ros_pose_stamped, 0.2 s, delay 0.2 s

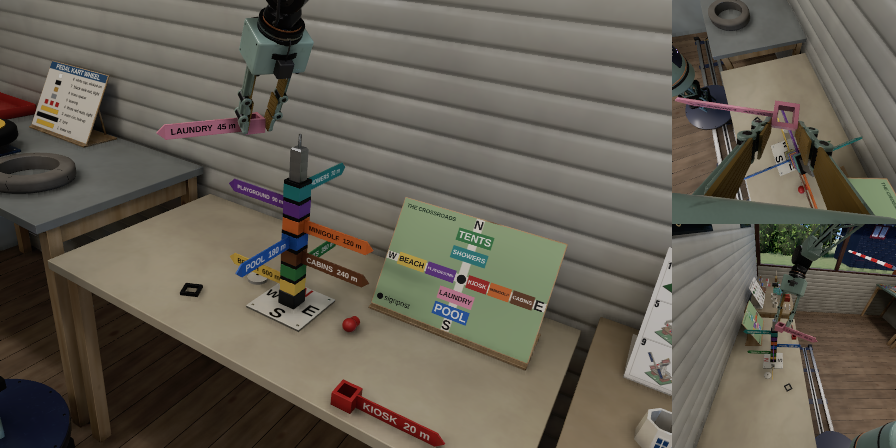R 498 -595 491, 23 41 -88, 89 -45 2, 47. Camera -446 -1371 839, 78 45 -44, 53 -84 8
pose: {position: {x: 0.4981, y: -0.5953, z: 0.4913}, orientation: {x: -0.825, y: -0.509, z: -0.214, w: 0.118}}
gripper: {position: 0.0472}

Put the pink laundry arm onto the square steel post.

pose: {position: {x: 0.5320, y: -0.6795, z: 0.5255}, orientation: {x: -0.745, y: -0.626, z: -0.180, w: 0.142}}
gripper: {position: 0.0338}
